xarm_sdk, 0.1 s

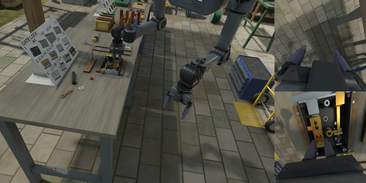R 272 -337 47, 0 0 -100, 58 -81 0, 28. L 441 253 107, 18 0 -98, 0 -100 0, 94. Base. Camera 1089 511 761, -61 -47 -64, -67 74 10
right.set_servo_cartesian([272.0, -337.2, 47.1, 180.0, 0.2, 35.5])
right.set_gripper_position(251)
left.set_servo_cartesian([440.7, 252.9, 107.4, 179.9, -10.1, 0.0])
left.set_gripper_position(850)
base.move(0.0, 0.0, 0.0)

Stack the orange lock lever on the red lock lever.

right.set_servo_cartesian([273.0, -336.6, 45.2, 180.0, 0.1, 35.5])
right.set_gripper_position(1)
left.set_servo_cartesian([440.7, 253.0, 107.3, 179.9, -10.1, 0.0])
base.move(0.1, 0.1, 0.0)
